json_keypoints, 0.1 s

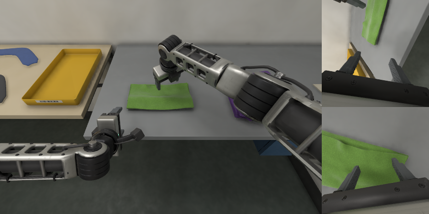R 637 -29 870, 35 0 -94, 46 -87 17, 80. L 426 139 879, 86 0 -51, -51 0 -86, 72. Base. Head 0 49. Camera 118 0 1301, 66 0 -75, 0 -100 0
{"right": {"points": [594.7, -29.3, 982.1, 614.1, 14.6, 861.3, 659.6, -72.5, 878.2]}, "left": {"points": [323.1, 139.2, 940.7, 402.5, 139.0, 839.8, 449.6, 139.2, 918.5]}, "base": [0.0, 0.0, 0.000], "head": [0.001, 0.850]}

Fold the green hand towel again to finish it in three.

{"right": {"points": [591.6, -19.0, 979.1, 615.9, 29.3, 860.0, 651.8, -67.1, 873.5]}, "left": {"points": [300.1, 132.1, 916.5, 390.5, 131.9, 825.2, 428.3, 132.2, 908.7]}, "head": [-0.001, 0.849]}
